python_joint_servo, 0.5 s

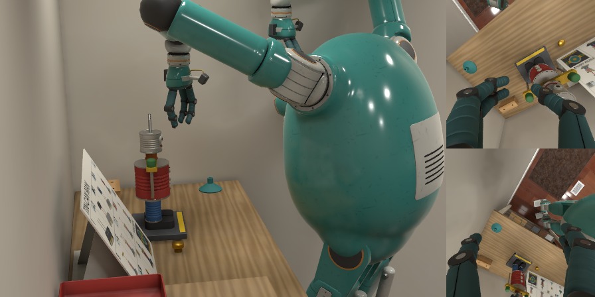R joints -25 145 58 118 -44 77 67, 308 -182 380, 0 -1 -100, -99 17 0, 126, tips 0 -75 146, 12 74 147, -12 74 147. L joints 123 66 -106 114 -67 71 163, 404 173 286, 2 0 -100, -17 99 0, 35, tips 0 26 144, 12 -26 146, -12 -26 146. Torso joints 486. Base. Camera -818 1646 745, 57 -78 -27, -81 -59 -2
right.servo_j([-0.438, 2.527, 1.020, 2.051, -0.776, 1.352, 1.169])
right.gripper.move(0.126)
right.move_thumb(0.000, -0.075, 0.146)
right.move_index(0.012, 0.074, 0.147)
right.move_middle(-0.012, 0.074, 0.147)
left.servo_j([2.139, 1.161, -1.845, 1.991, -1.166, 1.247, 2.840])
left.gripper.move(0.035)
left.move_thumb(0.000, 0.026, 0.144)
left.move_index(0.012, -0.026, 0.146)
left.move_middle(-0.012, -0.026, 0.146)
torso.move(0.486)
base.move(0.000, 0.000, 0.000)

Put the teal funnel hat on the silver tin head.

right.servo_j([-0.437, 2.526, 1.021, 2.051, -0.776, 1.352, 1.169])
left.servo_j([2.058, 0.757, -1.804, 1.832, -1.212, 1.129, 2.837])
left.gripper.move(0.022)
left.move_thumb(0.000, 0.016, 0.143)
left.move_index(0.012, -0.018, 0.145)
left.move_middle(-0.012, -0.018, 0.145)
